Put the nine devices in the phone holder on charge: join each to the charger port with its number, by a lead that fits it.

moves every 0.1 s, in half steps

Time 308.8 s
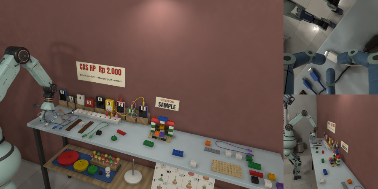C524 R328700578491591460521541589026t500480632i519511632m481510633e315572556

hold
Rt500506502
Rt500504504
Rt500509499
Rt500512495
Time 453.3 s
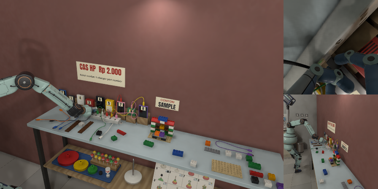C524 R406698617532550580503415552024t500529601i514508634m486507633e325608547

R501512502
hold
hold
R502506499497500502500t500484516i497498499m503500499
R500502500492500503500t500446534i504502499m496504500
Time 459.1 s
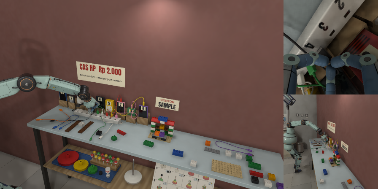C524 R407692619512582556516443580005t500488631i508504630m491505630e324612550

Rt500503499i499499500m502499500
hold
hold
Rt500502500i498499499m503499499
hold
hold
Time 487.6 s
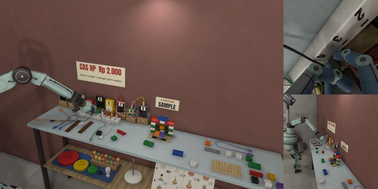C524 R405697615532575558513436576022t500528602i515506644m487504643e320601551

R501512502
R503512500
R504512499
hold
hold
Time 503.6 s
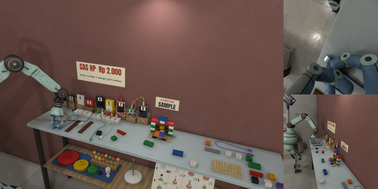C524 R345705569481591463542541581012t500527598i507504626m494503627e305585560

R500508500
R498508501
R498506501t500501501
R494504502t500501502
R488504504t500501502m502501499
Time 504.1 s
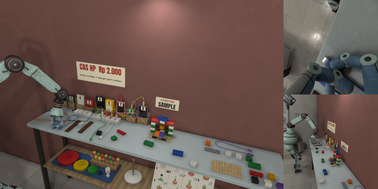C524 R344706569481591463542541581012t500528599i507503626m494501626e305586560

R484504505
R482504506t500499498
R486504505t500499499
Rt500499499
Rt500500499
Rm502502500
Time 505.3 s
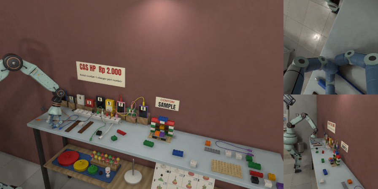C524 R341704570482591464542541581012t500495626i516509632m483509632e303583561

R502472499m487511505
R502468499t500490504m497502501
R500470500m504496498
R500482500
Rm505496498
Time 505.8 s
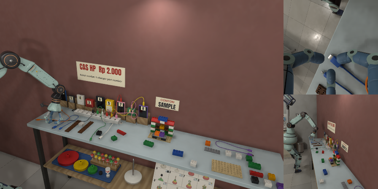C524 R342697570481591463542541581028t500478633i518510632m480512633e301579559

hold
R500500500
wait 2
Rt500505501
Rt500504504
Rt500508500
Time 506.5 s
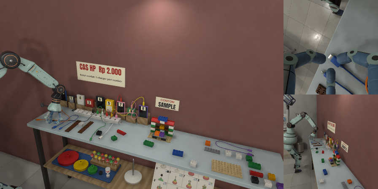C524 R342697570481591463542541581024t500482635i518510632m481511633e301580559

Rt500512495
Rt500512495
Rt500511494
Rt500511493
Rt500511493
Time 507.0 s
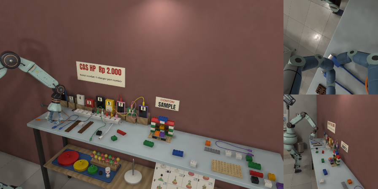C524 R342697570481591463542541581013t500499626i518510632m481511633e301580559

Rt500510492
Rt500510492
Rt500509492
Rt500509491
Rt500508493
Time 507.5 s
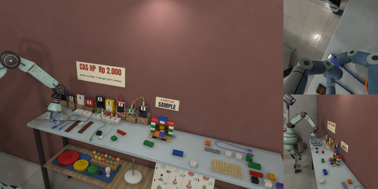C524 R342697570481591463542541581021t500514614i518510632m481511633e301580559

Rt500508491
Rt500507491
Rt500507491
Rt500507492
Rt500505494
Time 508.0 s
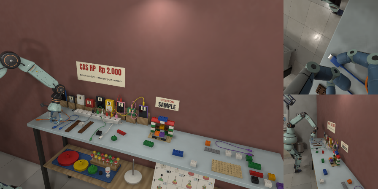C524 R342697570481591463542541581029t500525601i518510632m481511633e301580559

hold
Rt500502499
Rt500501501
Rt500501502
Rt500501503
hold
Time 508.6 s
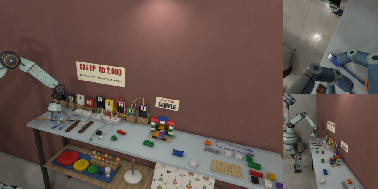C524 R342697570481591463542541581031t500528602i518510632m481511633e301580559

Rt500500499
R500502500502500499500
R503506498513500493500
R506512495523502488500
R505514494527502486500t500500501
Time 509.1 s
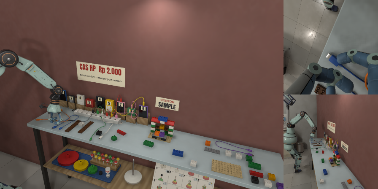C524 R343699570486596474545529584031t500528600i518510632m481511633e300577557

R506514495527502486500
R505514496527502486500t500500502
R505514496527502486500
R505518496519502489500
R505520496511502495500t500500498
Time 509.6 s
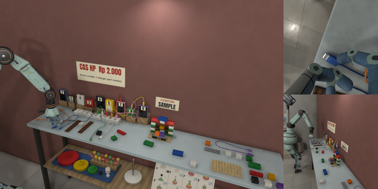C524 R344704569497600495548506587031t500528602i518510632m481511633e298571551

R503520498
R500516500
R492508503497500502500
R487502507492500503500t500500501
R486500508484500509500t500500502
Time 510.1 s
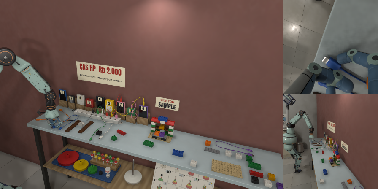C524 R343706570496600492548509587031t500528601i518510632m481511633e299573552

R487498507476500515500
R489498505472500516500
R492498506472500516500t500500498
R495498504473500514500
R501498502478500511500
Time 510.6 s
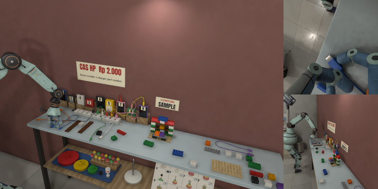C524 R340705571482593468545536581031t500528600i518510632m481511633e302581559

R503498500487500507500
Rt500500501
Rt500500502
Rt500500502
R500502500500502500500
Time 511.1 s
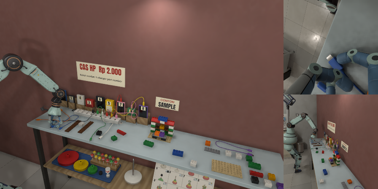C524 R340705570481592465545540580031t500528602i518510632m481511633e303584561

R501502502500514500500t500500498
R500500503500526500500
R501502504500526500500
R501504504500522500500
R501504502t500500501
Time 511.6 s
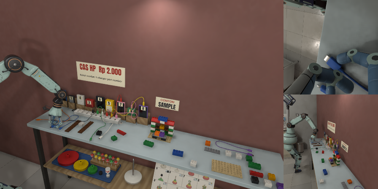C524 R340706571474591469559540570031t500528600i518510632m482511632e305585560

R500502500501504502500t500500502
hold
R500502500500500500500
Rt500500498
Rt500499498
R502500499500498500500
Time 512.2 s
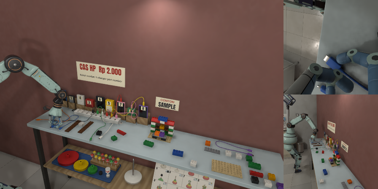C524 R340706572474592469560540569030t500528600i518510632m482510632e305585560

R502498499500496500500
hold
R500498500t500501500
Rt500501501
Rt500501502
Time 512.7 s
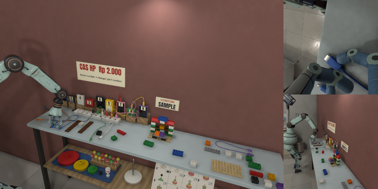C524 R341706571474592469558540570030t500528600i518510632m482511633e305585560

Ri496498501m504498501
Rt500499498
Rt500499498i493496495m507496495
Ri493496495m507496495
Ri492497495m507496495
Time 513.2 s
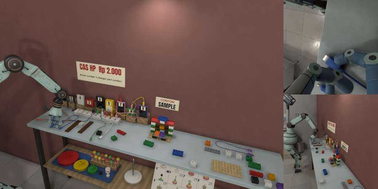C524 R341706571474592469558540570024t500527599i515506631m485507632e305585560

Ri491499495m508498495
Rt500501501i491500495
Rm509499495
hold
Rt500499498
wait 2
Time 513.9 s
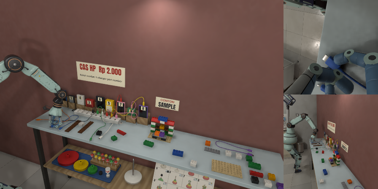C524 R341706571474592469558540570024t500527599i515506631m484507632e305585560

R512492496
R524484492
R537478490502500499500
R549472492506498495500
R565460498518492487500
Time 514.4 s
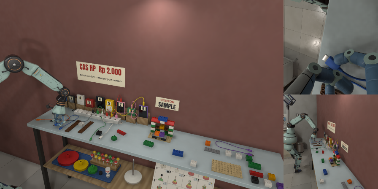C524 R350700570477593472558536573024t500527598i515506631m484507632e307584557

R572454504529488479500
R571456513536486474500
R567460521537484473500
R559466527537484473500
R554470530539484472500
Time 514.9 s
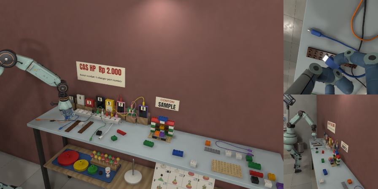C524 R369690576502600504551496586024t500527598i515506631m484507632e304575548

R549472534541486471500
R547474538539486472500
R547476540539484472500
R543480543538484475500
R543482546536486474500
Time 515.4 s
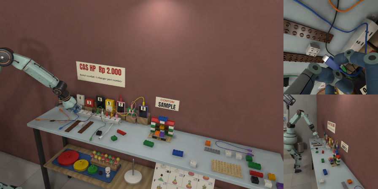C524 R382683588522589539533455583024t500527598i515506631m484507632e304571542

R541486550536488474500
R539488558537486476500
R542490566537486476500
R539496568532488477500
R532504565528490480500
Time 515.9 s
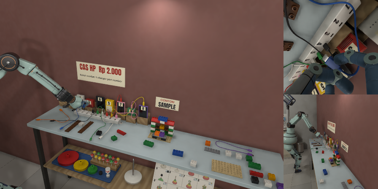C524 R393680604533568566512428568024t500527598i515506631m484507632e310578543

R521508556516494488500
R513510545509498496500
R506508528
hold
hold
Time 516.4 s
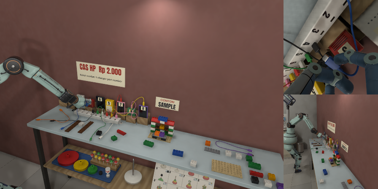C524 R396682612534562570508424564024t500527598i515506631m484507632e313584547

hold
R499512513503500498500
R500526527508498497500
R499536536510498497500
R500540534512500496500
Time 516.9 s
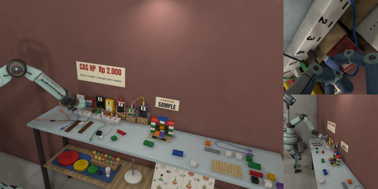C524 R396687618535558574506420560024t500527598i515506631m484506632e315589549

R500538527511500495500
R500532517508500497500
R500518507
hold
hold
